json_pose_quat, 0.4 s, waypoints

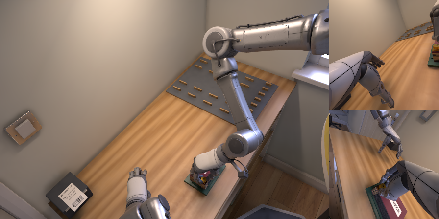R 415 -8 77, 0 0 -100, 95 31 0, 9, tips 17 38 134, 26 65 135, 6 62 134, -11 44 69. L 610 86 66, 5 -33 -94, -53 79 -31, 104, tips 9 10 133, 25 -112 135, 6 -113 135, -11 -113 131. Base. Camera 342 417 956, 28 -60 -75, -94 -33 -9
{"right": {"position": [0.415, -0.008, 0.077], "rotation": [0.001, 0.587, 0.809, 0.002], "gripper": 0.009, "thumb": [0.017, 0.038, 0.134], "index": [0.026, 0.065, 0.135], "middle": [0.006, 0.062, 0.134], "ring": [-0.011, 0.044, 0.069]}, "left": {"position": [0.610, 0.086, 0.066], "rotation": [0.022, 0.279, -0.945, 0.170], "gripper": 0.104, "thumb": [0.009, 0.010, 0.133], "index": [0.025, -0.112, 0.135], "middle": [0.006, -0.113, 0.135], "ring": [-0.011, -0.113, 0.131]}, "base": [0.000, 0.000, 0.000]}

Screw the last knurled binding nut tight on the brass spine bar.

{"right": {"position": [0.416, -0.006, 0.077], "rotation": [-0.001, 0.775, 0.632, 0.000], "gripper": 0.000, "thumb": [0.019, 0.065, 0.122], "index": [0.023, 0.051, 0.130], "middle": [0.006, 0.050, 0.129], "ring": [-0.011, 0.044, 0.064]}, "left": {"position": [0.610, 0.087, 0.066]}}
